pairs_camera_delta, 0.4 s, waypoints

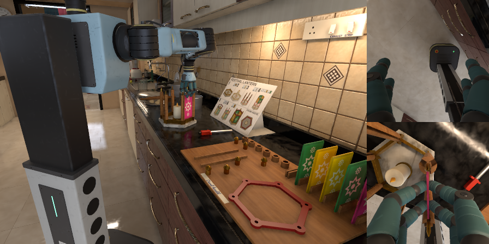R 28 -159 1167, -1 95 33, 77 21 -60, 0, tips 18 -6 130, 19 6 130, -19 7 130, -19 -6 131. L -480 -313 1077, 0 95 32, 94 11 -31, 112, tips 19 66 131, 19 -66 131, -19 -66 131, -19 66 131. Base. Camera 415, 1 -95 -32

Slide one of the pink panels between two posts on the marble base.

R: position x=+1 y=+1 z=+1 rotation rx=-0.1 ry=+0.0 rz=+0.0 grip=+4 thumb thumb_x=+0 thumb_y=-5 thumb_z=+0 index index_x=+0 index_y=+5 index_z=+1 middle middle_x=+0 middle_y=+5 middle_z=+0 ring ring_x=+0 ring_y=-5 ring_z=+1 | L: position x=+1 y=+0 z=+1 rotation rx=-0.1 ry=+0.0 rz=+0.0 | base forward=+0 left=+0 turn_left=+0.0
